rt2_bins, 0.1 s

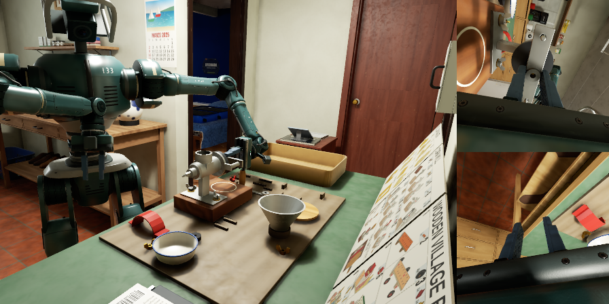R 259 -27 126, 34 -12 -93, 33 94 0, 33. L 358 381 150, 39 -92 -1, 1 -1 100, 24. Base. Camera 1195 -142 450, -82 51 -27, 53 85 3

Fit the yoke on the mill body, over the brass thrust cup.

0 128 128 128 128 128 128 179 128 128 128 128 128 128 216 128 128 128
